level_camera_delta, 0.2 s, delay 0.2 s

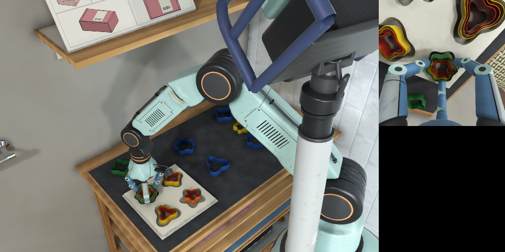R -168 916 824, 0 100 0, -77 0 -64, 55, tips 0 -35 146, 31 17 147, -31 18 147. Base. Camera 1823, -2 62 79, 100 3 0

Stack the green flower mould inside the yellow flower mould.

R500503500500500500486t500502499i497499499m502499499 B500500500
